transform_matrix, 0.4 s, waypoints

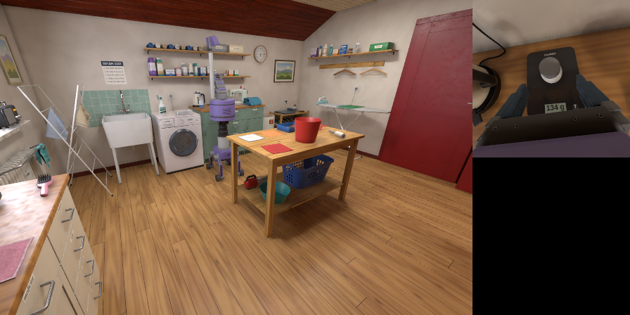R 815 -169 215, 66 10 -75, 14 -99 0, 94. Base. Camera -2539 1002 553, 84 -40 -38, -43 -90 -1
matrix: 0.739 0.141 0.659 0.815 0.103 -0.990 0.096 -0.169 0.666 -0.003 -0.746 0.215; gripper: 0.094
base: 0.000 0.000 0.000

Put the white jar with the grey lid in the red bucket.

matrix: 0.739 0.141 0.659 0.880 0.103 -0.990 0.096 -0.159 0.666 -0.003 -0.746 0.139
